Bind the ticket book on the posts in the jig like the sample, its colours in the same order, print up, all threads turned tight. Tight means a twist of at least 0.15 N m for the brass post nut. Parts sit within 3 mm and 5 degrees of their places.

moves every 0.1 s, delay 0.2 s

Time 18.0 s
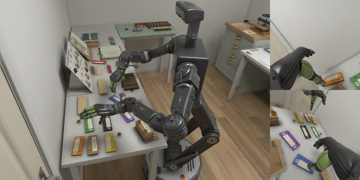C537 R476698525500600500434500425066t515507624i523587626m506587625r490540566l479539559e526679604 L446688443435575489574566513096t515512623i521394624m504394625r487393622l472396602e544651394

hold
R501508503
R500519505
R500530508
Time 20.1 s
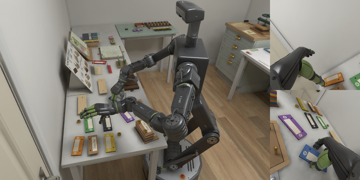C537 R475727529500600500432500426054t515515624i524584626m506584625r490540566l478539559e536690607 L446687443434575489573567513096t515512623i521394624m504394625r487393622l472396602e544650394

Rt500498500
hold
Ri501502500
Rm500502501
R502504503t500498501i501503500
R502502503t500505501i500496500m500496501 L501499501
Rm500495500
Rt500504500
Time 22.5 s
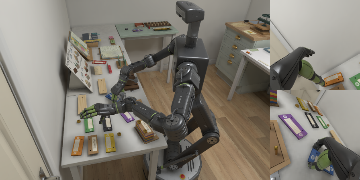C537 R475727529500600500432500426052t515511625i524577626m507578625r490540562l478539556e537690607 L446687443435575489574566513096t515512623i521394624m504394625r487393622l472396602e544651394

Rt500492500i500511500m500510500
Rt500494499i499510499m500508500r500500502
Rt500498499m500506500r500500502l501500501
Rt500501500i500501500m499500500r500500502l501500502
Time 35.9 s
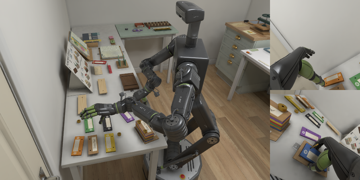C537 R510725508498600505402499478059t515508624i524583626m507580625r490540562l479539557e528689588 L446687443435575489574566513096t515512623i522395624m505394625r488420621l473410608e544651394

Rr500501498 Lr502513464l504525456
Rr500501498l500501498 Lr501501488l500503472
Lr500500498l500500492
R501498501t500504500 Lr500500498l501500498
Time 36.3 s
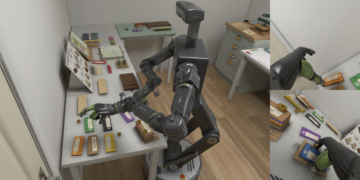C537 R510725508498600505402499478059t515508624i524583626m507580625r490541560l479540555e528689588 L446687443435575489574566513096t515512623i523394624m506394625r490460570l479462566e544651394

R501490501t500503500i500499500m500501500l500500501 Lr500499497l501500498
R501479501t500501500r500500502 Lr500500498l500499498
R501467501i500503500m500504500r500499507l501498506 Lr500500498
R501461501m500504500
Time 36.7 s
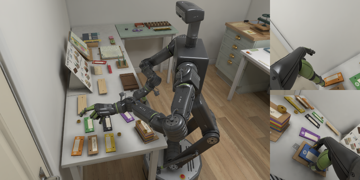C537 R510722508498600505402499478056t515511624i524582626m507580625r490542559l478541554e527689587 L446687443435575489574566513096t515512623i523394624m506394625r490460568l479462561e544651394

R499458505500501500500t500499500e485480493
R496461512500502500500e480469503
R490474527500504500500e481463523
R484487541501506500500e486460542
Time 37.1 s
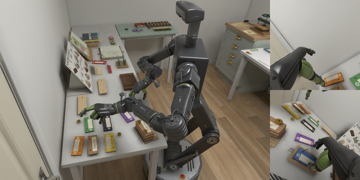C537 R509706510498600505402499479060t515510624i524584626m507584625r490540566l479539560e523683585 L446687443434575489574566513096t515512623i523394624m506394625r490460566l479461560e544651394

R481493548500507500500e495461549
R481494548500507500500e505473548
R481494548500508501500e513484546
R482494546500508502500e517489542
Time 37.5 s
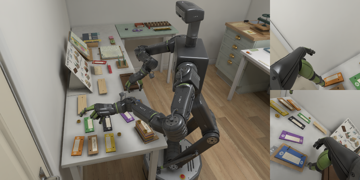C537 R502700527498600505401499488060t515510624i524584626m507584625r490541566l479539560e517667600 L446687443435575489574566513096t515512623i523394624m506394625r490460566l479461560e544651394

R482493547500507504500
R483493548499507506500 L500499500i500502501
R485493548499507508500 L496501500501501496500t500495501i500505501m500503500r500500499l500500499
R486494548500507510500 L492504499501501491500t500496501i500506501m500505500r500500499
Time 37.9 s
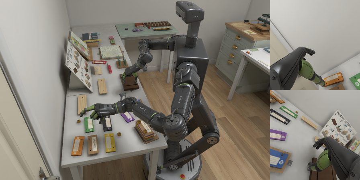C537 R494697547495600505400495499060t515510624i524584626m507584625r490541566l479539560e525661620 L446687443435575489574566513096t515512623i523395624m506394625r490460566l479461560e544651394

R486494549500508511500e535491536 L486507497502502487500t500495501m500505500r499500500
R486494549500508511500 L482509496503503484500t500493500i501505500m500505500r500500501
R487494548501507512500 L481509495503503483500t500494500m500505500
R488495548501507512500 L481510496503503482500t500495500i500504500m500510500
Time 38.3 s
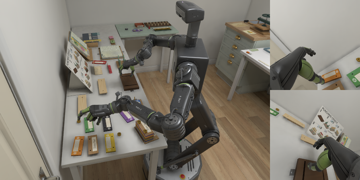C537 R486694571479598506403478512060t515510624i524584626m507584625r490541566l479539560e544657639 L441691442449586492585552513089t515505624i523402626m506400625r490460566l478461559e541650395

R489494548501507512500 L481510496502503482500t500494500i500504500m500505500
R489494549501508512500 L481510497502503482500t500494500i500504500m500505500
R490494549501508512500e533490514 L481511497502503482500t500494500i500504500m500505500
R490494549502507512500e530489511 L480511497502504483500i500504500
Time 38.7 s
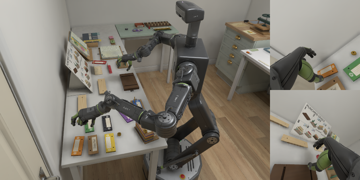C537 R481692590465593511409463520060t515510624i524584626m507584625r490541566l479539560e557655647 L433696440470595496595531511076t515499624i524407626m506407625r490460566l478461559e535651398

R491494548503507512500e528492509 L479514496502504484500t500496500i500501500m500502500r500500499
R492495548503508511500e524493507 L479519496502504485500t500488500i500505500m500504500r500500498l501500499
R492495549503508512500e521493505 L486526497501502491500t500497500i500501500m500502500r500500499l501500500
R492495548503507511500 L495531498500501497500t500503500i500501500m501500500r500500501l500500501
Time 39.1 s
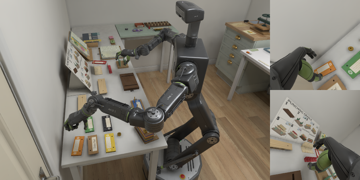C537 R477690612451585519420447528060t515510624i524584626m507584625r490541566l479539560e571651652 L425702438494600500600506506067t515493624i524411626m506412625r490460566l478461559e523652406

R495495539503506509500 L501529499m500499500r500500501
R497496528502505507500 L502522500m500499500
R499497515501503505500 L501512499
R500498505501501502500
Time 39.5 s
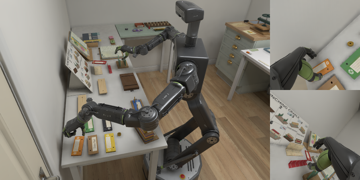C537 R474688631441576528431435532060t515510624i524584626m507584625r490541566l479539560e579648654 L422714438500600500600500504065t515493624i524413626m506413625r490460566l479461560e518656412

hold
hold
R501499500
hold
hold
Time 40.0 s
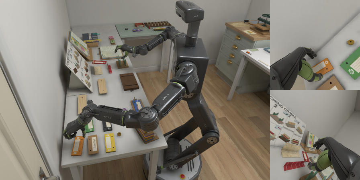C537 R473688633440574529433433533060t515510624i524584626m507584625r490541566l479539560e580648654 L422717438500600500600500505066t515493624i524413626m506413625r490460566l478461560e518657412

hold
hold
R501499499 L501499499
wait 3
L503510498500499500500t500497500i500501500m500501500
L505521497500498499500t500489500i500505500m500505500r500499498l501500498
L504524498t500496500i500502500m500502500r500500499l501500500e500506503
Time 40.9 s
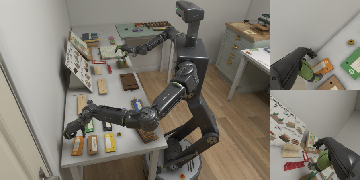C537 R473688633440574529433433533060t515510624i524584626m507584625r490541566l479539560e580648654 L422717438500600500600500505066t515493624i524413626m506413625r490460566l478461560e518657412

L502520499t500489499i500506500m500507499r500500498l500500498
L501513500t500504500i500499500m500499500r500500501l500500501
L501509500i500499500
L501507499t500508500
